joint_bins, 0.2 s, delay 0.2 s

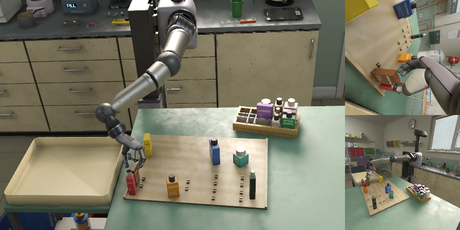R joints 143 88 -123 54 -60 87 33, -67 -724 90, -6 -43 -90, 99 -16 1, 29, tips 12 19 105, 20 60 105, 5 60 105, -8 34 55. Torso joints 815. Base. Camera 268 -1876 1102, -13 81 -57, 99 10 -8

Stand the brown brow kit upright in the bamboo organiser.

128 128 128 127 128 128 128 90 128 128 128 128 128 128 128 128 128 128 128 128 128 128 128 128
